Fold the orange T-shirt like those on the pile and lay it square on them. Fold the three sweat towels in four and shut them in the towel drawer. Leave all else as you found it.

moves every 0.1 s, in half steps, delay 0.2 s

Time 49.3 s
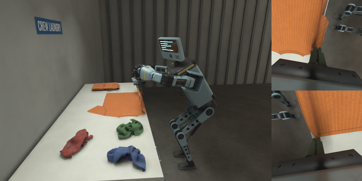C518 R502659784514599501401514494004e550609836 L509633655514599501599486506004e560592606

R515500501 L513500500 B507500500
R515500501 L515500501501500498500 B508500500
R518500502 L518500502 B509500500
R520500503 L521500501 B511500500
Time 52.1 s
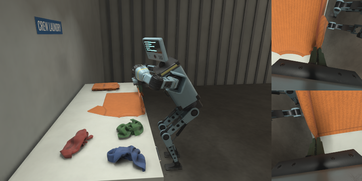C518 R502659784514599501401514494004e531609852 L509633656514599501599486506004e536593588

R513500500 L513500500 B507500500
R510500501 L510500501 B505500500
R508498501 L508500501 B504500500
R506498500 L506500500
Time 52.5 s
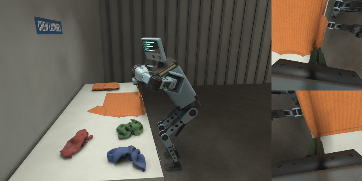C518 R502659784514599501401514494004e529609852 L509633655514599501599486506004e534593587

R502500501
L502500501
hold
R500500500
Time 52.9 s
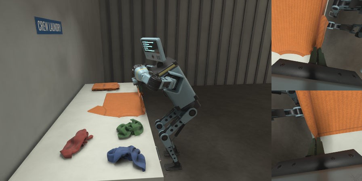C518 R502659784514599501401514494004e529609852 L509633655514599501599486506004e534593587

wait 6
L498500499
R496500501501500498500 L488502498501500498500
R490502499500500494500 L475504498500500494500
R486504497501500490500 L463508498499500489500
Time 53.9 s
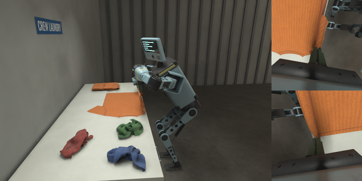C518 R502659784514599501401514494004e529609852 L509633655514599501599486506004e533593587

R484504499502500488500 L453512497500500487500
R482504498500500487500 L451514496502500488500
R482504498500500487500 L453516497502500488500
R484506499503498486500 L453520497500500487500
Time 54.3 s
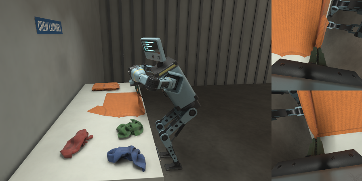C518 R499660784522598501403522495004e524610850 L500635655522597501597478506004e528595591

R485508499503498486500 L453522497500498487500e470506526
R485508499500500487500 L454524497500498487500
R487506500500500487500 L456526498499500489500
R488508498502500488500 L459532497499500489500e474504527
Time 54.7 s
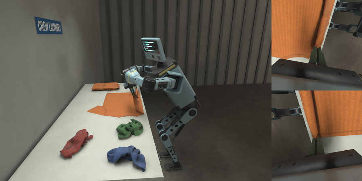C518 R495661783532595502406532494004e520611846 L489639654532595502594467506004e521598596

R488510498502500488500 L461536497502500488500e476498528
R489510501502500488500 L463536498502500488500e476504528
R489510501500500487500 L467538497499500489500
R490512499499500489500 L469540498499500489500
